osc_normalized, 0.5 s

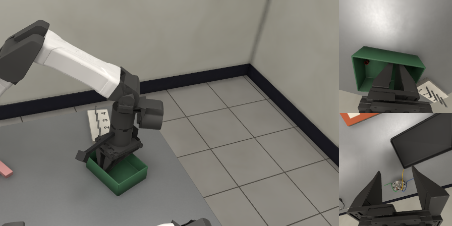R 399 -297 127, 3 3 -100, 4 100 4, 75. L 413 170 19, -6 -3 -100, -47 88 0, 9. Camera 243 -576 853, 31 71 -63, 95 -30 13

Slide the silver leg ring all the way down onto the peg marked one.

[0.000, 0.000, 0.000, 0.000, 0.000, 0.000, -1.00, 0.041, 0.047, 0.269, 0.001, 0.004, -0.005, 0.86]
